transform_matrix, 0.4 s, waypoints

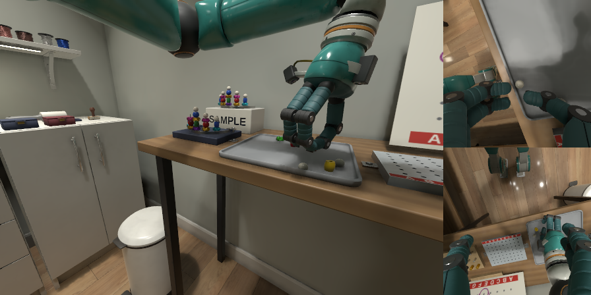R 370 42 1045, 0 0 -100, 0 100 0, 126, tips 0 -75 146, 12 74 147, -12 74 147. L 427 148 841, -21 11 -97, 95 -21 -23, 16, tips 0 17 130, 12 -16 130, -12 -16 131. Base. Camera 156 67 917, 67 68 -28, 71 -70 0
right matrix: -1.000 0.002 0.000 0.370 0.002 1.000 0.001 0.042 0.000 0.001 -1.000 1.045; gripper: 0.126; thumb: 0.000 -0.075 0.146; index: 0.012 0.074 0.147; middle: -0.012 0.074 0.147
left matrix: 0.230 0.951 -0.207 0.427 0.971 -0.211 0.112 0.148 0.063 -0.227 -0.972 0.841; gripper: 0.016; thumb: 0.000 0.017 0.130; index: 0.012 -0.016 0.130; middle: -0.012 -0.016 0.131
base: 0.000 0.000 0.000

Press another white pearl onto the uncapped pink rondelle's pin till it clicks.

right matrix: -1.000 0.002 0.000 0.370 0.002 1.000 0.001 0.041 0.000 0.001 -1.000 1.045
left matrix: 0.230 0.951 -0.206 0.426 0.971 -0.211 0.110 0.150 0.061 -0.226 -0.972 0.820; gripper: 0.015; thumb: 0.000 0.016 0.130
